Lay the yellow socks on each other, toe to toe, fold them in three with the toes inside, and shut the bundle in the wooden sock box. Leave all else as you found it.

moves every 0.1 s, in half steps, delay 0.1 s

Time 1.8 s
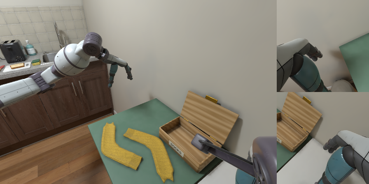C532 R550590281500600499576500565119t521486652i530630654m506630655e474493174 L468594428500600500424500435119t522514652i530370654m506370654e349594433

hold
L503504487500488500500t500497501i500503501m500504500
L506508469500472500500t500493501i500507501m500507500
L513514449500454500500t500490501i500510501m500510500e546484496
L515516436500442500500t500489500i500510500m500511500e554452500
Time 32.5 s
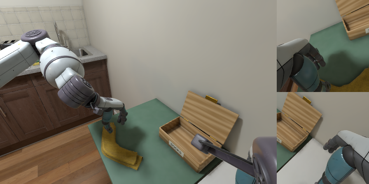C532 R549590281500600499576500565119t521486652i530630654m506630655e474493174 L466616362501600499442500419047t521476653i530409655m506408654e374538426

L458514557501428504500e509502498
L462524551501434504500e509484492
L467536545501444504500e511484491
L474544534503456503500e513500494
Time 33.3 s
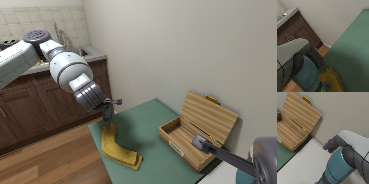C532 R550590281500600499576500565119t521486652i530630654m506630655e474493174 L454626379501600500512500401047t521476653i530409655m506408654e376539425

hold
hold
L501518507498500501500t500497500i500504500m500503500
L500534513t500495500i500505500m500505500
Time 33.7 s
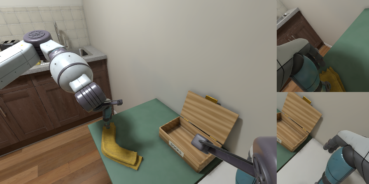C532 R550590281500600499576500565119t521486652i530630654m506630655e474493174 L454626379500600500512500401047t521476653i530409655m506408654e376539425

L499536511i500505500m500505500
L499524506t500496500i500505500m500505500
L500514500t500497500i500505500m500505500
Li500505500m500505500
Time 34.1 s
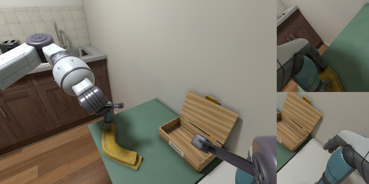C532 R550590281500600499576500565119t521486652i530630654m506630655e474493174 L454632381500600499512499401037t521472653i530415655m506414654e376543426

L500510500t500497500i500505500m500505500
Lt500497500i500505500m500505500
Li500505500m500505500
Lt500496500i500505500m500505500
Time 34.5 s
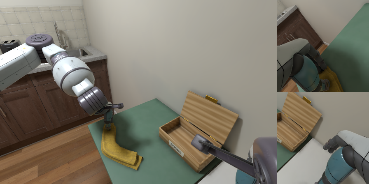C532 R549590281501600499576500565119t521486652i530630654m506630655e474493174 L454632381500600499512499401029t521470653i530421655m506420654e376543426

Lt500495500i500505500m500505500
Lt501500500i500506500m500505500
Li500506500m500505500
Li500506500m500505500
